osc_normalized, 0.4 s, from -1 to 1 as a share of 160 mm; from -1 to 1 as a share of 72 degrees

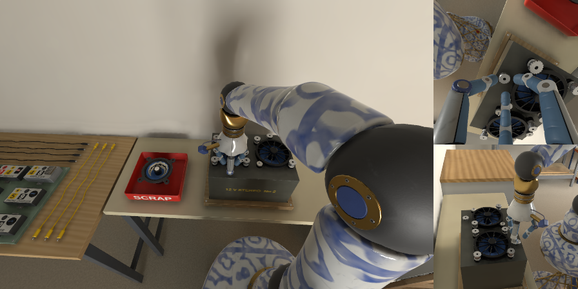R 392 131 223, 0 0 -100, 100 -4 0, 33, tips 0 -24 146, 21 12 147, -21 12 147. Base. Camera 20 155 711, 69 4 -73, 5 -100 0

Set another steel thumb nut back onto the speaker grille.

[0.000, 0.002, -0.017, -0.003, -0.001, 0.004, 0.54, 0.000, 0.000, 0.000, 0.000, 0.000, 0.000, 0.000, 0.000, 0.000, 0.000, 0.000, 0.000]
